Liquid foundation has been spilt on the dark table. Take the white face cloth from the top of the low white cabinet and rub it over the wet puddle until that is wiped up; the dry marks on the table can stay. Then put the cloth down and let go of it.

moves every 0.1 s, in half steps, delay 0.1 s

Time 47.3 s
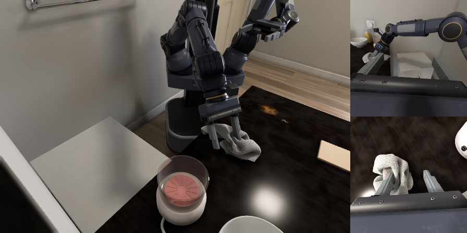C540 R540609351526579445409500458074e517548460 L574562449419507442442502581110e629521552

R494432511500500500529
R490416519
R489416526
R486418531
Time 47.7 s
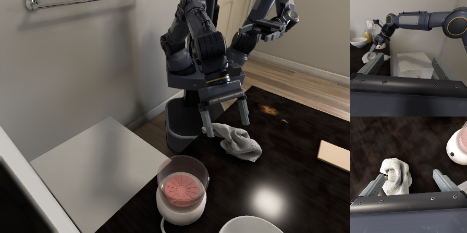C540 R538595353526579445409500458110e516544463 L574562449419507442442502581110e629521552

R482420535
R482430537
R483442534
R487458527
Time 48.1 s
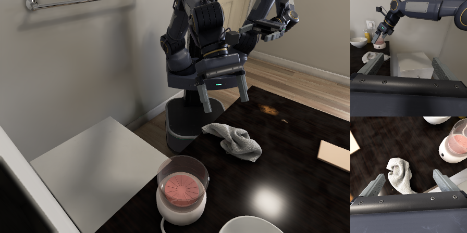C540 R535580360526579445409500458110e513536470 L574562449419507442442502581110e629521552

R490472519
hold
R500494504
hold
